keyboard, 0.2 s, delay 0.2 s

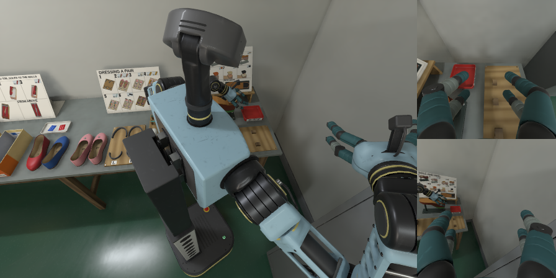R 332 298 252, 39 29 87, 90 -34 -29, 112, tips 19 -66 131, 19 66 131, -19 66 131, -19 -66 131. L 199 729 867, 78 62 10, 12 0 -99, 59, tips 19 38 131, 19 -38 131, -19 -38 131, -19 38 131. Base. Camera 975, 0 78 62, 100 0 0

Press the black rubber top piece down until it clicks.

esc
